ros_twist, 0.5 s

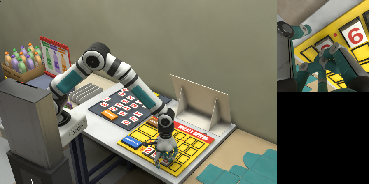R 218 -519 38, -4 0 -100, 99 -17 -4, 47, tips 0 -49 147, -14 4 118, 15 17 144, -15 17 144, 20 7 91. Base. Camera -871 -1069 1173, 72 45 -52, 51 -86 -4

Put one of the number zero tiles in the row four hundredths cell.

twist: {linear: {x: 0.001, y: -0.004, z: 0.050}, angular: {x: 0.00, y: 0.00, z: 0.00}}
gripper: {position: 0.054}
thumb: {thumb_x: 0.000, thumb_y: 0.000, thumb_z: 0.000}
index: {index_x: 0.000, index_y: 0.000, index_z: 0.000}
middle: {middle_x: 0.005, middle_y: -0.007, middle_z: -0.002}
ring: {ring_x: 0.000, ring_y: -0.005, ring_z: -0.003}
little: {little_x: 0.000, little_y: 0.000, little_z: 0.000}
cmd_vel: {linear: {x: 0.000, y: 0.000}, angular: {z: 0.000}}
